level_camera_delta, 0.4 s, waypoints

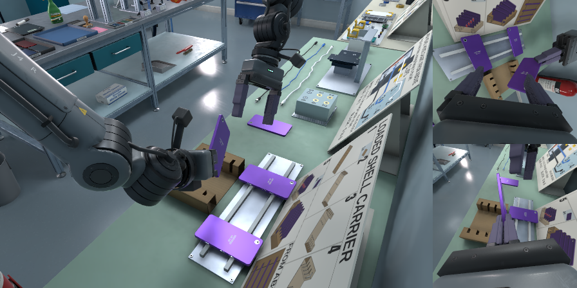R -27 416 476, 37 52 77, 93 -25 -27, 6. L 76 393 596, -23 79 -58, -79 -49 -36, 88. Base. Camera 586, -2 62 78, 100 3 0

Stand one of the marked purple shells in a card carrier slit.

R446528552508524573494 L523536589501473475500 B500500500
